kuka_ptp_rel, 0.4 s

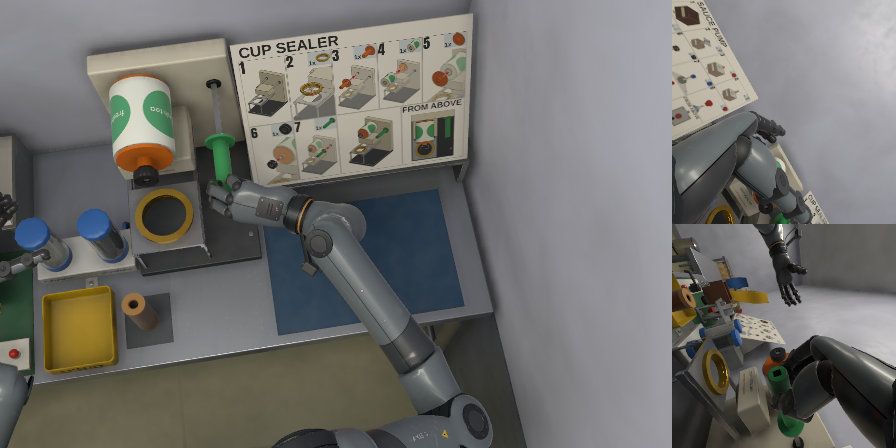R joints -12 48 10 120 105 -36 -86, 560 -293 1037, 78 22 -58, 21 79 58, 20, tips 16 28 123, 25 65 124, 6 64 125, -14 43 56. L joints 12 29 -31 125 2 -24 129, 562 8 1204, 28 -95 16, -96 -27 9, 96, tips 17 13 122, 29 -106 123, 6 -107 125, -18 -107 121. Torso joints 718. Base. Camera 15 -227 2228, 32 -16 -93, -44 -90 1

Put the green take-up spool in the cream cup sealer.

R: PTP_REL {A1 2.11, A2 -0.11, A3 -0.60, A4 -2.16, A5 0.17, A6 -0.71, A7 -0.40}
R: GRIP(4.7)
L: PTP_REL {A1 -0.03, A2 0.01, A3 0.01, A4 0.05, A5 -0.01, A6 -0.01, A7 0.00}
